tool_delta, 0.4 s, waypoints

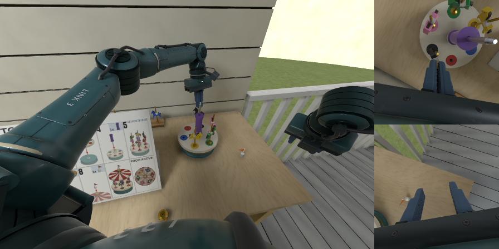R 351 298 261, 39 85 36, 68 0 -73, 46. L 56 309 511, 9 98 -15, -85 0 -52, 3. Base. Head 20 40. Camera 500, 0 64 77, 100 0 0

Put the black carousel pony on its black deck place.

R500500500 L508489502501500490497 B500500500
